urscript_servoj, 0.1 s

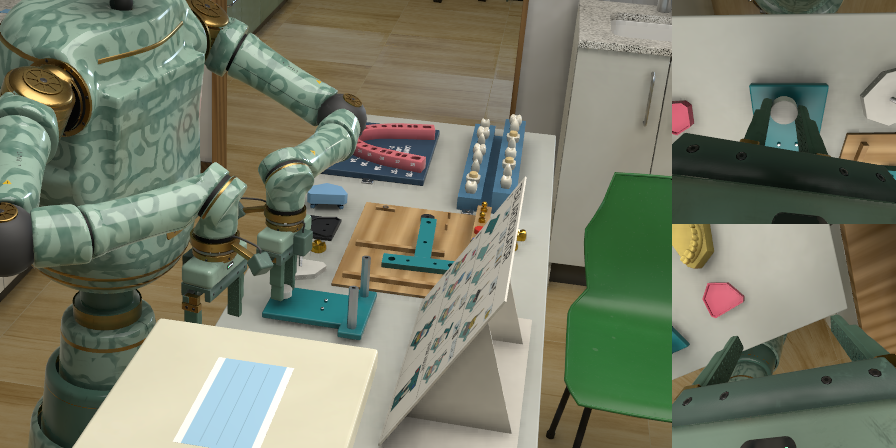R joints 70 64 -72 125 116 -113 96, 381 -279 121, 0 0 -100, 0 -100 0, 110. L joints 70 13 -87 105 102 -114 -54, 361 -4 43, 0 0 -100, 3 100 0, 30. Torso joints 364. Base. Camera 1062 -1510 974, -34 83 -44, 92 40 4
servoj([1.2287, 1.1140, -1.2488, 2.1729, 2.0165, -1.9715, 1.6704]) # right
rq_move(0) # right
servoj([1.2182, 0.2280, -1.5253, 1.8259, 1.7866, -1.9877, -0.9413]) # left
rq_move(185) # left
set_torso([0.364])
set_base([0.000, 0.000, 0.0000])

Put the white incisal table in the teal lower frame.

servoj([1.2102, 0.2404, -1.5290, 1.8395, 1.7762, -1.9837, -0.9411]) # left
rq_move(208) # left
